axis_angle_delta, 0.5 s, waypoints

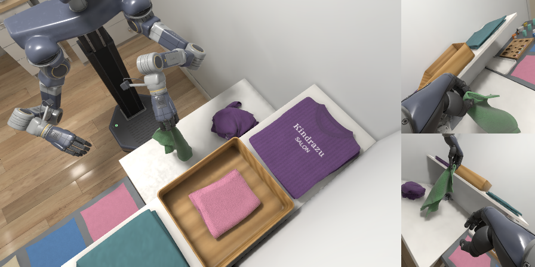R 406 -287 324, 29 30 -91, 83 39 39, 30, tips 15 25 124, 21 69 125, 4 71 125, -13 72 122, -28 74 109. L 576 18 431, 16 -5 -99, -94 30 -17, 0, tips 17 -42 123, 22 -59 126, 4 -57 125, -13 -52 122, -28 -54 110. Base. Camera 963 -87 1286, -30 21 -93, 58 81 0

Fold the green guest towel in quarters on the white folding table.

right position: 4.6 5.2 1.7; rotation: 0.97 0.09 -0.22 12.6; gripper: 2.8; thumb: 0.0 0.3 0.0; index: 0.0 -0.2 0.0; middle: 0.0 -0.1 0.1; ring: 0.0 -0.2 0.0; little: 0.0 -0.1 0.0
left position: 0.2 -0.1 -0.4; rotation: -0.01 -0.03 1.00 9.8; gripper: 0.0; thumb: 0.0 -1.5 -0.6; index: -0.1 1.3 -0.5; middle: 0.1 0.5 -0.2; ring: 0.0 0.0 0.0
base: 0.0 0.0 0.0
